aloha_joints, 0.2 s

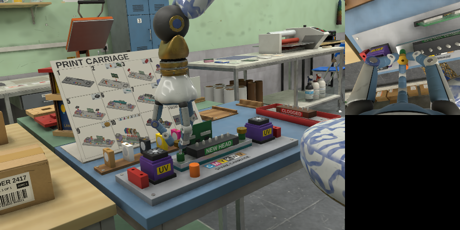R joints -4 40 49 109 -41 50 -152, 398 289 66, 2 0 -100, -71 -71 -1, 19, tips 0 -17 146, 16 8 146, -15 9 146. Torso joints 516. Base. Camera -181 703 304, 80 -55 -24, -59 -81 -8
[-0.063, 0.695, 0.857, 1.895, -0.707, 0.870, -2.645, 0.13, 0.000, -0.017, 0.146, 0.016, 0.008, 0.146, -0.015, 0.009, 0.146, 0.516, 0.000, 0.000, 0.000]

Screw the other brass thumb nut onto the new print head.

[-0.075, 0.698, 0.844, 1.902, -0.724, 0.856, -2.627, 0.03, 0.000, -0.003, 0.139, -0.003, -0.003, 0.134, 0.002, 0.000, 0.136, 0.516, 0.000, 0.000, 0.000]
